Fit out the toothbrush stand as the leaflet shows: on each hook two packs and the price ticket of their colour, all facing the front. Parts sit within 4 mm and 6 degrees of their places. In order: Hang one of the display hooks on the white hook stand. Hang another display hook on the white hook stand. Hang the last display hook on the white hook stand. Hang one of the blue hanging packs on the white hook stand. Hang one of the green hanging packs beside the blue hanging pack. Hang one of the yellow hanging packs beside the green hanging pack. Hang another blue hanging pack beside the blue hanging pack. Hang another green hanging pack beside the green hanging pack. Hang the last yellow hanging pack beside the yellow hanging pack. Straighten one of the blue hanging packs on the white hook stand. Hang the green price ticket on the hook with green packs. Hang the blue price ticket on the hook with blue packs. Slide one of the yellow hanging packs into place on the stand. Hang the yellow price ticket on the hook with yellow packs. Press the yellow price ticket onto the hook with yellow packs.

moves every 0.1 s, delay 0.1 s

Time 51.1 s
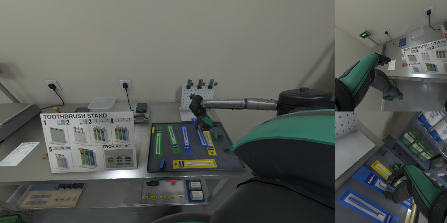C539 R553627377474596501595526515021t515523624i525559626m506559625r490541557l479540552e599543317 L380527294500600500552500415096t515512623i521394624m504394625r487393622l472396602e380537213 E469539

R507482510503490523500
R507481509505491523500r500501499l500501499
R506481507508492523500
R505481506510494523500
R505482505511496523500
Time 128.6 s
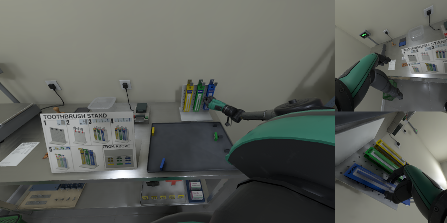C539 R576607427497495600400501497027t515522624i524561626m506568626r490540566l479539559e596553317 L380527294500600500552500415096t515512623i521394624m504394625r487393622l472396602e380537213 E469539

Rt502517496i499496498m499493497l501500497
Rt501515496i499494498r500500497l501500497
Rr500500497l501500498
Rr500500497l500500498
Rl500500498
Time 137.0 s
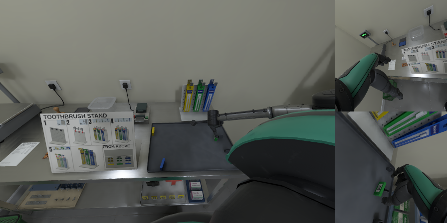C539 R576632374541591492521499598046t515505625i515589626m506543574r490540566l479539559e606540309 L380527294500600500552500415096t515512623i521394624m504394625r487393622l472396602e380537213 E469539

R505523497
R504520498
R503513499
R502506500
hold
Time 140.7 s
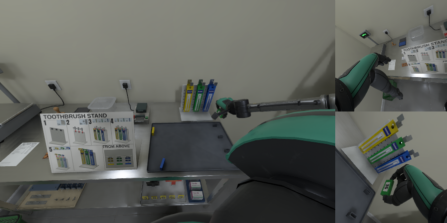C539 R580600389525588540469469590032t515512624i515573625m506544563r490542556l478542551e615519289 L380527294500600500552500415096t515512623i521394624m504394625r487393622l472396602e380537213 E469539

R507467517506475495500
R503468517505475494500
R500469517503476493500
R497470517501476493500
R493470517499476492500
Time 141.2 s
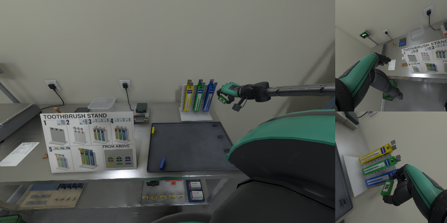C539 R581583399514583554430469564032t515512624i515573625m506544563r490543556l478542551e613512287 L380527294500600500552500415096t515512623i521394624m504394625r487393622l472396602e380537213 E469539

R488470517498476492500
R483470516497476492500
R479471516497476491500
R475471516496476491500
R471471516494477491500
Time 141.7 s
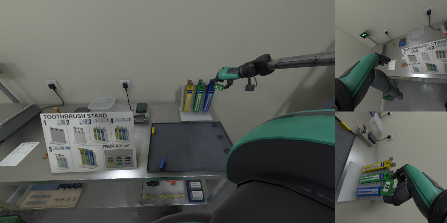C539 R569566408503585553404488524032t515512624i515573625m506544563r490543556l478542551e605505299 L380527294500600500552500415096t515512623i521394624m504394625r487393622l472396602e380537213 E469539

R470474516493479491500
R471478516494481492500
R477488516495485494500
R485501517497491497500
R493510515499496499500
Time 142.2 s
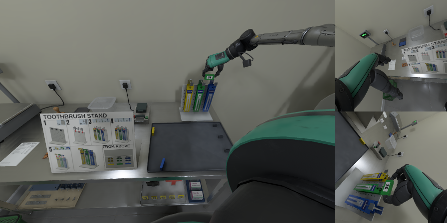C539 R558560416500589545400501499032t515512624i515573625m506544563r490543556l478542551e592506316 L380527294500600500552500415096t515512623i521394624m504394625r487393622l472396602e380537213 E469539

R498511511
R500507506
hold
R500500500
hold
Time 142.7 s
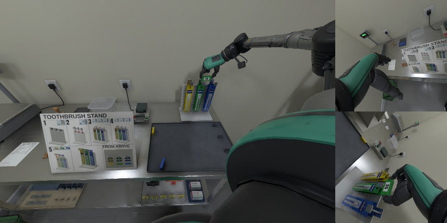C539 R557563419500589545400501498032t515512624i515573625m506544563r490543556l478542551e589508319 L380527294500600500552500415096t515512623i521394624m504394625r487393622l472396602e380537213 E469539

hold
R498501500
R497502499500499501500
R496504499499499501500
R496507499
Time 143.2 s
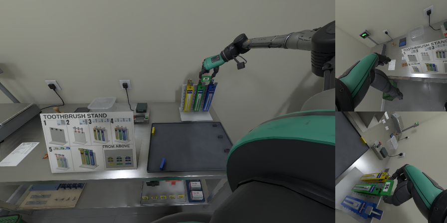C539 R555565419498589545400500497032t515512624i515573625m506544563r490543556l478542551e589508319 L380527294500600500552500415096t515512623i521394624m504394625r487393622l472396602e380537213 E469539

R497508500499500501500
R499508500500500501500
R500506500
R500504500
R500502500
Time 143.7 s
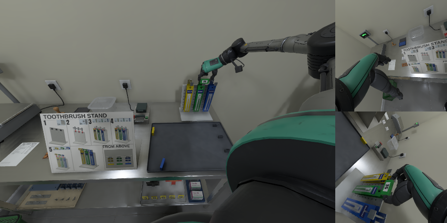C539 R555568419498590545400499497032t515512624i515573625m506544563r490543556l478542551e589510320 L380527294500600500552500415096t515512623i521394624m504394625r487393622l472396602e380537213 E469539

hold
hold
hold
R500501501
R500503501
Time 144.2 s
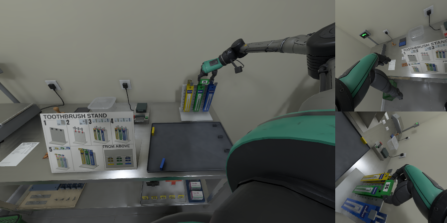C539 R555568419498589545400499497032t515512624i515573625m506544563r490543556l478542551e589510320 L380527294500600500552500415096t515512623i521394624m504394625r487393622l472396602e380537213 E469539

R500505501
R500505501
hold
hold
hold
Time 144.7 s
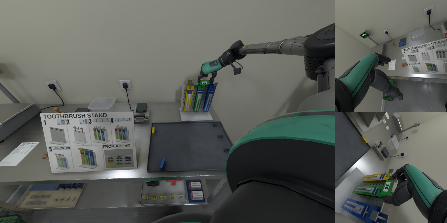C539 R555570419498589545400499497032t515512624i515573625m506544563r490543556l478542551e589511321 L380527294500600500552500415096t515512623i521394624m504394625r487393622l472396602e380537213 E469539

hold
Rt501509499i501491498
Rt499500500i500499500
Rt500499500i500501500
Rt500499500i500502500
Rt500498500i500502500
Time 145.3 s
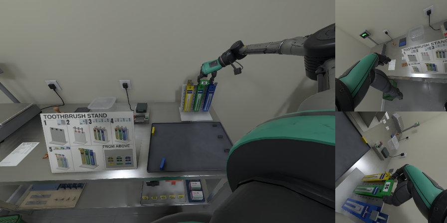C539 R555570419498589545400499497035t515510624i515575625m506544563r490543556l478542551e589511321 L380527294500600500552500415096t515512623i521394624m504394625r487393622l472396602e380537213 E469539

Rt500497500i500502500
Rt500494500i500510500m500499504r500498504l500498503
Rt500497500m500500506l500499503
Rt501500500m500500506r500498507l501498506
Rt500503500m500500506r500500504l501499503
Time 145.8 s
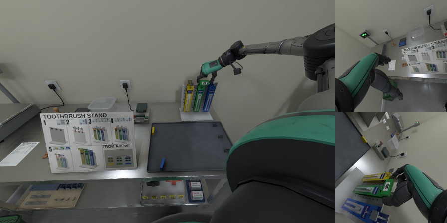C539 R555570419498589545400499497044t515505624i515584625m506544568r490541559l478541553e589511321 L380527294500600500552500415096t515512623i521394624m504394625r487393622l472396602e380537213 E469539

R500497500m500499505r500500504
R500493500r500500502l500500502
R500485496m500500502r500500502
R500476489r500500502
R500473485l500500502
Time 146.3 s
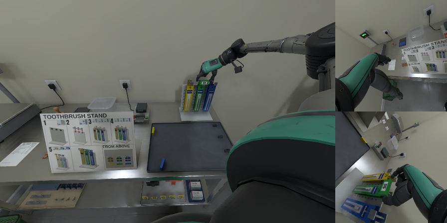C539 R555566418498589545400499497041t515508624i515585625m506543574r490541564l478540558e590508318 L380527294500600500552500415096t515512623i521394624m504394625r487393622l472396602e380537213 E469539

R500477483r500499501
R501486487r500499501
R500494494l501499501
hold
hold
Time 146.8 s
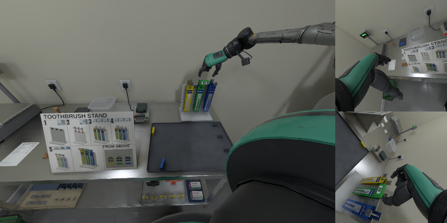C539 R555557412498589545400499497041t515508624i515586625m506544574r490540566l478539560e594505314 L380527294500600500552500415096t515512623i521394624m504394625r487393622l472396602e380537213 E469539

hold
Rt500499500i500501500m500500501
Rt500495501i502506501m500501512
Rt500488501i505511501m499514535
Rt501483499i507516499m499537547
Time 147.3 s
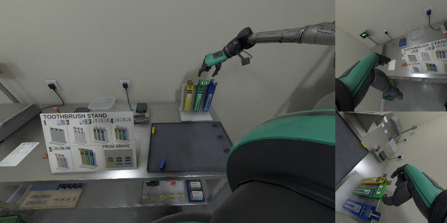C539 R555558412498589545400499497046t514505625i516589626m506543581r490540566l479539560e594504314 L380527294500600500552500415096t515512623i521394624m504394625r487393622l472396602e380537213 E469539

Rt501485498i506511499m500558538
Ri504509498m501543518
Rt500496499m501528502
Rm501512499
hold
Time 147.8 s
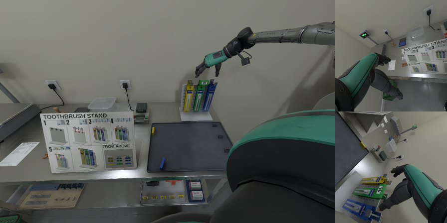C539 R555558412498589545400499497096t515488623i523605624m506601626r490540566l479539560e594504314 L380527294500600500552500415096t515512623i521394624m504394625r487393622l472396602e380537213 E469539

R499501496502500500500t500505501i500491501m500492500
R495504489505499501500t500511501i500485501m500488500
R489509480509498502500t500512501i500485501m500489500
R484513470512497503500t500513500i500488500m500490500
R480517463514495504500t500512500i500488500m500488500
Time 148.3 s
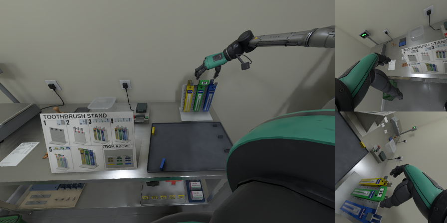C539 R551561405495583555400497495075t515501624i523589625m506592626r490540566l479539560e602506305 L380527294500600500552500415096t515512623i521394624m504394625r487393622l472396602e380537213 E469539

R479521457516493504500t500513500i500488500m500488500
R480526453516490504500t500513500i500488500m500488500
R481530452515487503500t500511500i500488500m500488500
R482533454514484502500t500510500i500495500m500488500
R484535458513481502500t500509500i500495500m500494500
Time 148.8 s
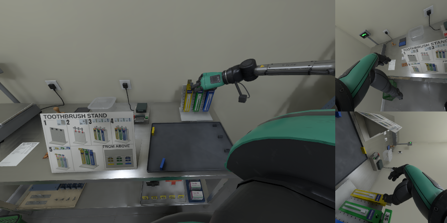C539 R541573384480566573403495478041t515517624i523572625m506575626r490540566l479539560e614514288 L380527294500600500552500415096t515512623i521394624m504394625r487393622l472396602e380537213 E469539

R484537461512479502500t500503500m500496500
R483537466511477502500t500503500
R482537472510475503500m500497499
R483535478509475503500t500508498i500496499m500495498r500500498l500501498
R482532483509476503500t500502500i500499500m500499500r500501500l500501500
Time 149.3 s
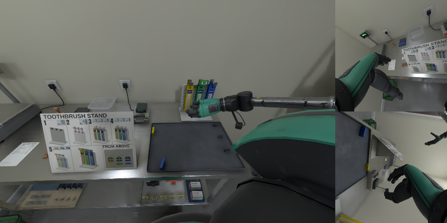C539 R531591366448548570420499441029t515524624i523569625m506568625r490540566l479539560e616528290 L380527294500600500552500415096t515512623i521394624m504394625r487393622l472396602e380537213 E469539

R482530487508476502500i500501500m500501500r500500501
R481528489508475501500t500497501m500503501r500500501l500500501
R481525491507475501500
R481523492507476500500
R481521493507476499500
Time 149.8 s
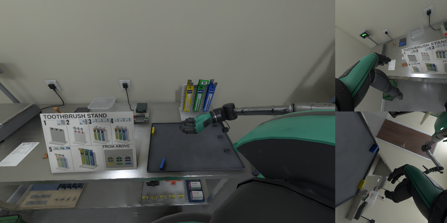C539 R520606359419537546453508412029t515525624i523569625m506569625r490540566l478539560e608537306 L380527294500600500552500415096t515512623i521394624m504394625r487393622l472396602e380537213 E469539

R481518493507475498500
R482516493507475497500
R483514492507476496500
R483512491506476495500
R484511491506475493500
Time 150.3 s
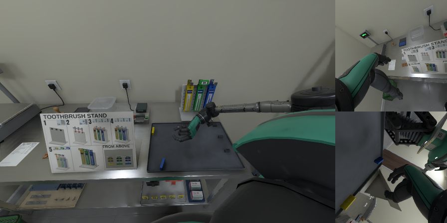C539 R509615353408538507501522403029t515525624i523569625m506569625r490540566l478539560e596545319 L380527294500600500552500415096t515512623i521394624m504394625r487393622l472396602e380537213 E469539

R485509490506476492500e473505521
R486508490506477492500e472503520
R488506490506477491500e473501518
R489505489506477490500
R490504489505477489500
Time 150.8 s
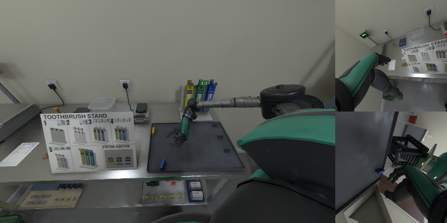C539 R503620346419552473546529416029t515525624i523569625m506569625r490540566l478539560e582546329 L380527294500600500552500415096t515512623i521394624m504394625r487393622l472396602e380537213 E469539

R490504489505478488500
R490503488504478487500
R491503487504478485500
R491502487504478485500
R492502487504479485500
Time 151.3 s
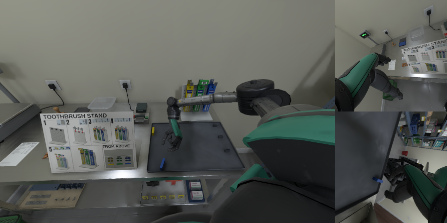C539 R500623339446570452578520441029t515525624i523569625m506569625r490540566l478539560e564546336 L380527294500600500552500415096t515512623i521394624m504394625r487393622l472396602e380537213 E469539

R492503487504480485500
R493505487504481486500
R494510489503486489500
R495514490502491493500
R497515492501496497500
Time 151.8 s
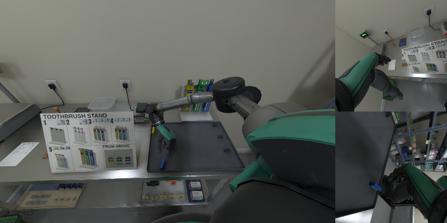C539 R497627333481581445595502470029t515525624i523569625m506569625r490540566l478539560e548548338 L380527294500600500552500415096t515512623i521394624m504394625r487393622l472396602e380537213 E469539

R499511496
R501506498
hold
hold
hold
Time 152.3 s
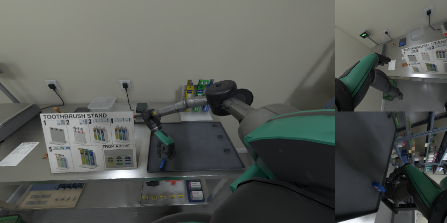C539 R497631331483582445596501472029t515525624i523569625m506569625r490540566l478539560e547549337 L380527294500600500552500415096t515512623i521394624m504394625r487393622l472396602e380537213 E469539

R498505499
R497511498
R497519496e490507498
R498523495500501500500
R498519495
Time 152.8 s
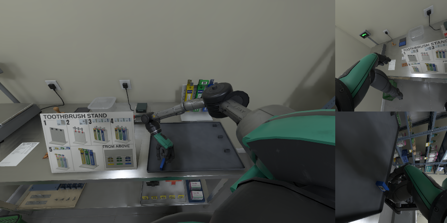C539 R496638330483582445596501471029t515525624i523569625m506569625r490540566l478539560e543553336 L380527294500600500552500415096t515512623i521394624m504394625r487393622l472396602e380537213 E469539

R499513496
R499506498
hold
hold
Rt500504500i500498500m500497500
Rt500506500i500495500m500495500
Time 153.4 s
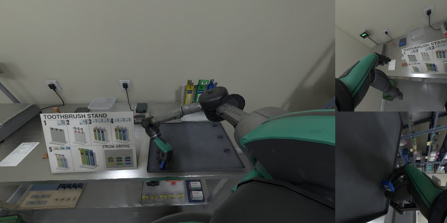C539 R495641329483582446596501471028t515525624i523569625m506568625r490540566l478539560e542555336 L380527294500600500552500415096t515512623i521394624m504394625r487393622l472396602e380537213 E469539

hold
Rt500505500i500495500m500495500
Rt500504500i500495500m500495500
Rt500504500i500495500m500495500
Rt500504500i500495500m500495500
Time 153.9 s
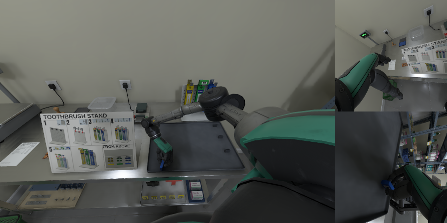C539 R495641329483582446596501471012t515533625i523561625m506560625r490540566l478539560e542554336 L380527294500600500552500415096t515512623i521394624m504394625r487393622l472396602e380537213 E469539

Rt500504500i500495500m500495500
Rt499500500i500495500m500499500
Rt500505498i500498499m500498499
Rt501511496i499496498m500496497r500500497l501500498
Rt502518494i499495497m500493496
